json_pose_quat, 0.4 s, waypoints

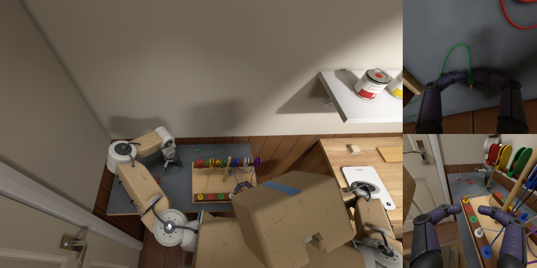R 227 90 159, 14 95 -30, 99 -14 0, 27, tips 0 -22 130, 0 22 130. L 399 407 -3, 9 -1 -100, 12 99 0, 4, tips 0 12 128, 0 -9 129. Base. Camera -75 182 1012, 57 9 -82, 15 -99 0
{"right": {"position": [0.227, 0.090, 0.159], "rotation": [0.388, -0.608, -0.527, -0.449], "gripper": 0.027, "thumb": [0.000, -0.022, 0.130], "index": [0.000, 0.022, 0.130]}, "left": {"position": [0.399, 0.407, -0.003], "rotation": [0.044, 0.061, 0.997, -0.004], "gripper": 0.004, "thumb": [0.000, 0.012, 0.128], "index": [0.000, -0.009, 0.129]}, "base": [0.000, 0.000, 0.000]}

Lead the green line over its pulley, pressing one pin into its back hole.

{"right": {"position": [0.227, 0.090, 0.158]}, "left": {"position": [0.409, 0.404, 0.143], "rotation": [0.158, 0.017, 0.983, -0.092], "gripper": 0.000, "thumb": [0.000, -0.004, 0.117], "index": [0.000, 0.016, 0.110]}}
